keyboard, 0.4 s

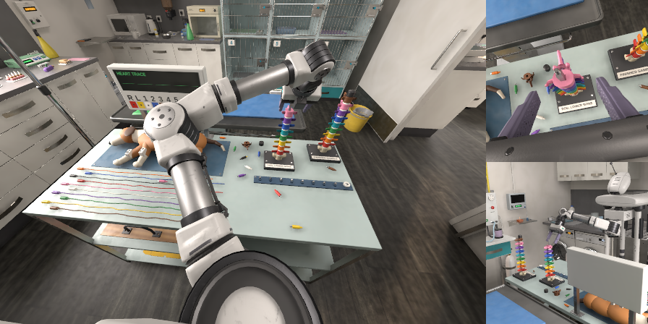R 185 296 559, 7 82 57, 99 -1 -11, 78. Base. Camera 607, 0 72 69, 100 0 0

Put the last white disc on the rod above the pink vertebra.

> d47 f19 s43 i2 x40
